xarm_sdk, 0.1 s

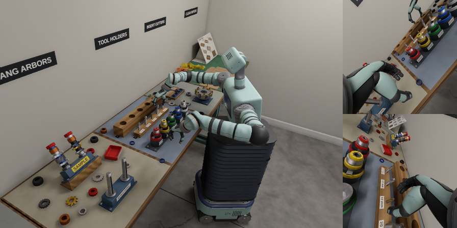R 564 -108 157, 0 0 -100, 93 36 0, 44, tips 12 11 104, 21 67 106, 6 68 105. L 475 329 202, 0 -1 -100, -81 59 0, 40, tips 13 -13 105, 20 -66 105, 5 -66 106. Base. Camera 590 1303 1002, -7 -84 -55, -100 4 6
right.set_servo_cartesian([564.2, -107.7, 157.4, 179.9, -0.1, 111.1])
right.set_gripper_position(464)
right.move_thumb(12.4, 10.8, 104.4)
right.move_index(20.5, 67.2, 105.5)
right.move_middle(5.8, 67.6, 104.8)
left.set_servo_cartesian([474.9, 328.7, 202.3, -179.7, -0.3, -125.9])
left.set_gripper_position(423)
left.move_thumb(12.9, -13.1, 104.6)
left.move_index(19.6, -65.5, 105.1)
left.move_middle(5.0, -66.1, 105.5)
base.move(0.0, 0.0, 0.0)

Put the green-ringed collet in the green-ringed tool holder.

right.set_servo_cartesian([574.4, -157.1, 152.8, 180.0, -0.1, 108.1])
right.set_gripper_position(466)
right.move_thumb(12.5, 9.9, 104.3)
right.move_index(20.7, 67.2, 105.5)
right.move_middle(5.7, 67.7, 104.8)
left.set_servo_cartesian([475.0, 328.5, 202.4, -179.8, -0.3, -125.9])
left.set_gripper_position(421)
left.move_thumb(13.0, -12.8, 104.6)
left.move_index(19.5, -65.6, 105.0)
left.move_middle(5.0, -66.2, 105.5)
